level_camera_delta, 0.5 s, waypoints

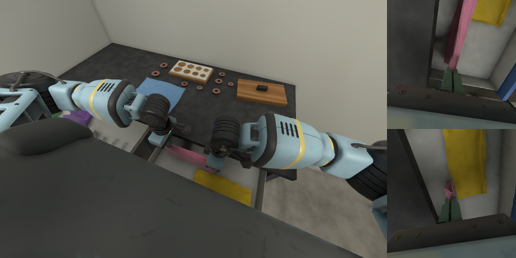R 79 483 162, 0 100 -1, -38 -1 -93, 2. L -103 483 237, 1 100 -1, -39 0 -92, 2. Base. Head 23 57. Camera 1258, 0 84 54, 100 0 0

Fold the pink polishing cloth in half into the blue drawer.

R488527470500500500499 L487526470500500500499 B500500500
